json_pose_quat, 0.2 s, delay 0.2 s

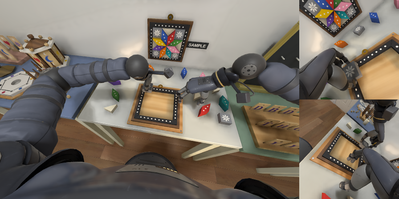R 403 -130 99, -1 1 -100, 8 100 1, 67, tips 15 6 125, 24 87 126, 7 88 126, -10 40 66, -21 39 60. L 485 70 81, -1 1 -100, -100 3 1, 28, tips 14 -16 124, 15 -75 125, 6 -45 62, -10 -43 56, -22 -42 51. Base. Camera 121 9 492, 56 8 -83, 14 -99 0
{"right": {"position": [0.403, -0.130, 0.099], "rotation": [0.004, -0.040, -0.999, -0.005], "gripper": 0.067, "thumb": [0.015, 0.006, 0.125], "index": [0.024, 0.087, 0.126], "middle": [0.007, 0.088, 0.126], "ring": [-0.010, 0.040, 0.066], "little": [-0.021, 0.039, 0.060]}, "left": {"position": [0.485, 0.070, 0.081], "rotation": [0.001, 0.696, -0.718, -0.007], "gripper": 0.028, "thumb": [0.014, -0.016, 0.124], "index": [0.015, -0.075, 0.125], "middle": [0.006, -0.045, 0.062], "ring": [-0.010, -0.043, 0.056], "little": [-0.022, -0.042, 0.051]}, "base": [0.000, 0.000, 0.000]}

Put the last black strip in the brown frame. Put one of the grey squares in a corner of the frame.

{"right": {"position": [0.392, -0.236, 0.094], "rotation": [0.004, -0.035, -0.999, -0.001], "index": [0.023, 0.088, 0.125], "middle": [0.007, 0.088, 0.125], "little": [-0.021, 0.039, 0.059]}, "left": {"position": [0.484, 0.063, 0.055], "rotation": [0.001, 0.696, -0.718, -0.009], "gripper": 0.013, "thumb": [0.016, -0.029, 0.122], "index": [0.016, -0.062, 0.123], "ring": [-0.011, -0.044, 0.055]}}
